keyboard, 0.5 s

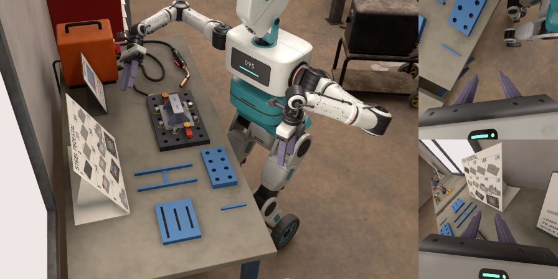R -322 1120 1588, -13 52 -84, -67 59 46, 40. L 288 1131 1189, 0 100 0, 57 0 82, 60. Base. Camera 1308, 1 66 75, 100 -2 0

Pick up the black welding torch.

R> f1 w1 L> a1 B -84 7 -9.3
